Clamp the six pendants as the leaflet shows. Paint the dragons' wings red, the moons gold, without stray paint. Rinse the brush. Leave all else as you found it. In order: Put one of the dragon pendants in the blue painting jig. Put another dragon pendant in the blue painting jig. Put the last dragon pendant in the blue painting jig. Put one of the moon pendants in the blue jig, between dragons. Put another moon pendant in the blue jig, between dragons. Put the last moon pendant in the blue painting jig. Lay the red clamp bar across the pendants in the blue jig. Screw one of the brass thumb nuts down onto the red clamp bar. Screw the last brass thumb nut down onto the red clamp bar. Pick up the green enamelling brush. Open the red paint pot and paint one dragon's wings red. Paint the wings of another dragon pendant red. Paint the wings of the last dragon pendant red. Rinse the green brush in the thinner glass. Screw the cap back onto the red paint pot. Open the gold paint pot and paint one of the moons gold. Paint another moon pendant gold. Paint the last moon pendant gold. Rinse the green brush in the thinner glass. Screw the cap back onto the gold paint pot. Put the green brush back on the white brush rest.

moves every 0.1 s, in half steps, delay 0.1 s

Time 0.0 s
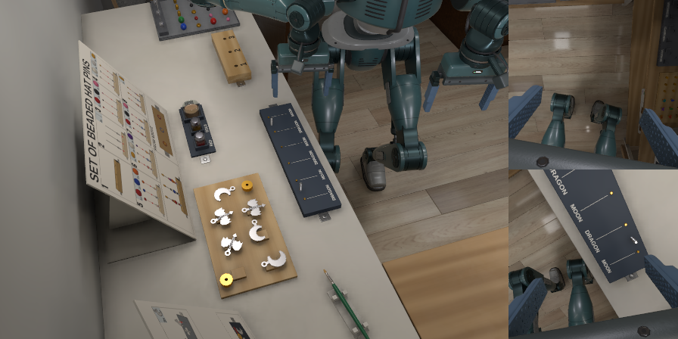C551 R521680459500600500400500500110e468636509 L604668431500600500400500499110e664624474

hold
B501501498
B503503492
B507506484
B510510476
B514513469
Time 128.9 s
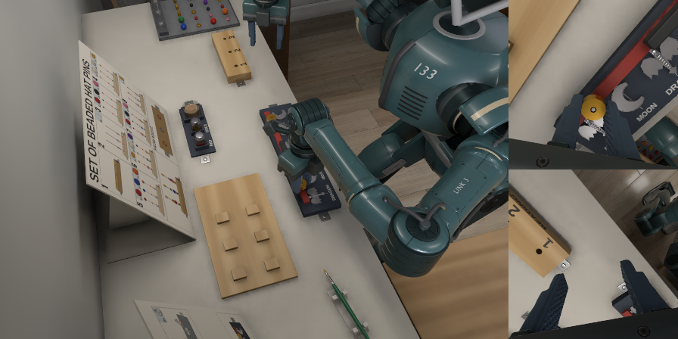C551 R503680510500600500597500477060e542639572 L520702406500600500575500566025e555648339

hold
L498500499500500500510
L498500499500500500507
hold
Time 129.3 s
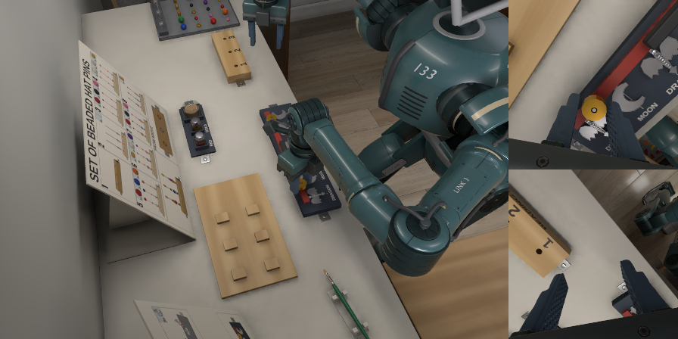C551 R503680510500600500597500477060e542639572 L520702406500600501575500566035e555647339

hold
L502500501497482501500
L502500501500436500500
L500500500502398501500
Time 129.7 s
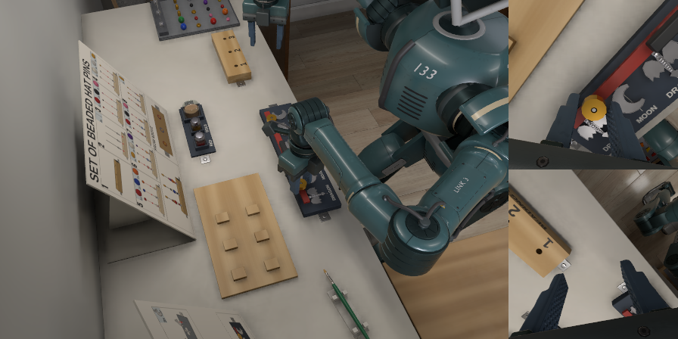C551 R503680510500600500597500477060e542639572 L520702406500600500568501574032e555647339

L498500499502384501500
L500500500500382500500e500492500
L500500500500382500500
L500500500502380501500
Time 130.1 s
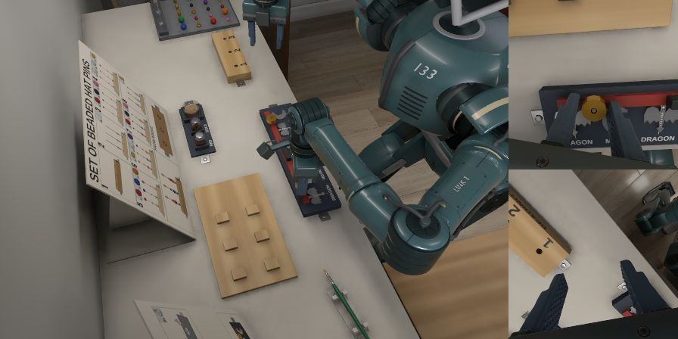C551 R503680509500600500597500477060e542638572 L520702406500600499490500600032e555647339

L500500500502380501500e503490499
L500500500502382501500
L500500500502382501500
L500500500503380499500
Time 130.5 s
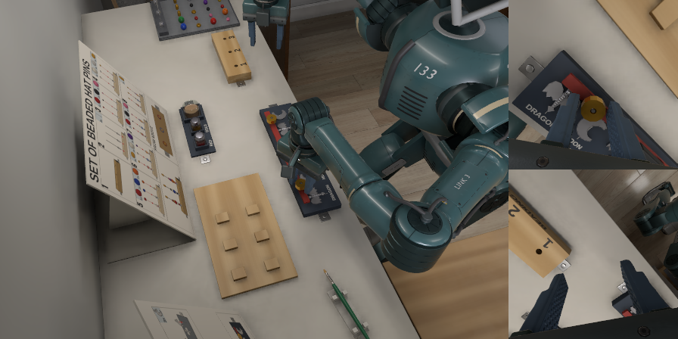C551 R503680510500600500597500477060e542639572 L520702406499600500417500556032e555645339

L500500500503382499500e502486501
L500500500500382500500
L500500500500380500500
L502500501502380501500
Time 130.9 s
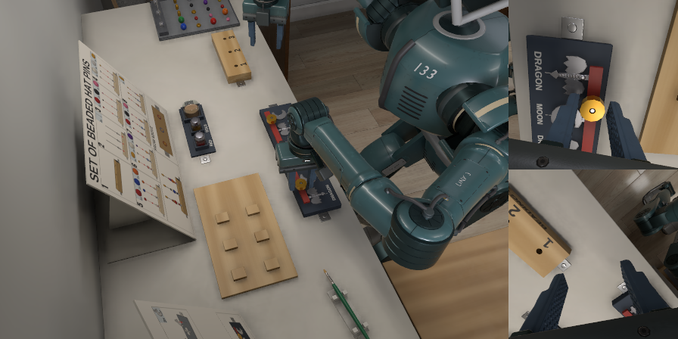C551 R503680510500600500597500477060e542638572 L520702406500600500404500473032e555643340

L500500500502382501500
L500500500500382500500
L500500500500382500500e502484501
L500500500500382500500
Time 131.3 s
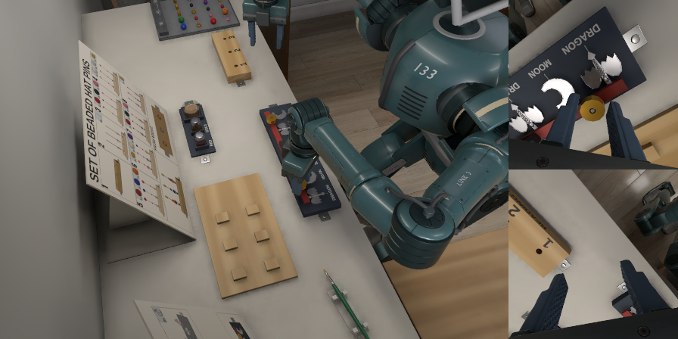C551 R503680509500600500597500477060e542638572 L520702406500600500458500409032e555642340

L500500500502380501500
L500500500502380501500
L500500500502382501500
L500500500500382500500e501484503
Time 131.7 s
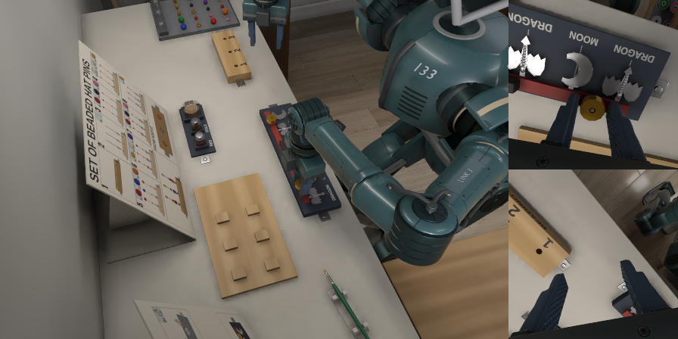C551 R503680509500600500597500477060e542638572 L520702406500600500543500410032e555640340

L500500500500380500500
L500498500500380500500
L500500500502382501500
L500500500502400501500
